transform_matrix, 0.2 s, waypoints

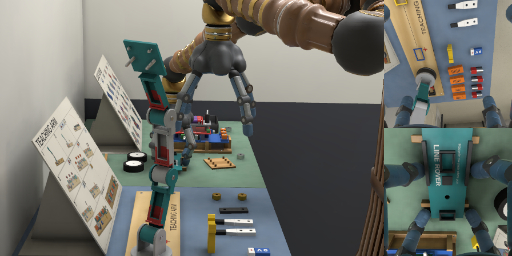R 603 -190 21, 0 0 -100, 75 -66 0, 94, tips 0 -56 179, 57 0 178, 0 57 179, -57 0 179. L 480 333 287, 0 0 -100, -78 -63 0, 195, tips 0 110 179, 110 0 179, 0 -110 179, -110 0 179. Base. Camera 506 1751 652, 2 -96 -27, -100 -2 2
right matrix: 0.658 0.753 0.003 0.603 0.753 -0.658 0.001 -0.190 0.003 0.002 -1.000 0.021; gripper: 0.094; thumb: 0.000 -0.056 0.179; index: 0.057 0.000 0.178; middle: 0.000 0.057 0.179; ring: -0.057 0.000 0.179
left matrix: 0.627 -0.779 0.001 0.480 -0.779 -0.627 -0.004 0.333 0.003 0.002 -1.000 0.287; gripper: 0.195; thumb: 0.000 0.110 0.179; index: 0.110 0.000 0.179; middle: 0.000 -0.110 0.179; ring: -0.110 0.000 0.179
base: 0.000 0.000 0.000

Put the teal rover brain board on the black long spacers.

right matrix: 0.658 0.753 0.004 0.602 0.753 -0.658 0.001 -0.190 0.003 0.002 -1.000 0.021; gripper: 0.082; thumb: 0.000 -0.048 0.179; index: 0.049 0.000 0.178; middle: 0.000 0.049 0.179; ring: -0.049 0.000 0.179
left matrix: 0.627 -0.779 0.001 0.480 -0.779 -0.627 -0.004 0.333 0.004 0.002 -1.000 0.287
